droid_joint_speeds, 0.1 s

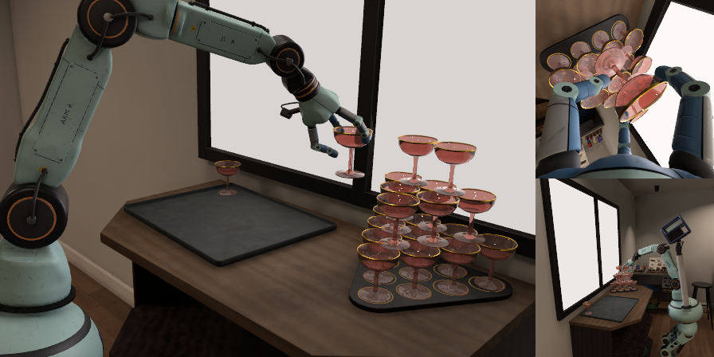R joints 26 10 89 15 34 -17, 576 -243 324, 61 -19 -77, 73 -23 64, 79, tips 0 -32 147, 48 27 148, -48 26 148. Torso joints 254. Base. Camera -387 -978 581, 67 68 -28, 72 -70 2

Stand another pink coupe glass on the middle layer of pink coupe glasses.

[0.46, 0.35, -0.55, 0.46, 0.38, -0.68, 0.55, 0.000, 0.000, 0.000, 0.000, 0.000, 0.000, 0.000, 0.000, 0.000, 0.000, 0.000, 0.000, 0.00]
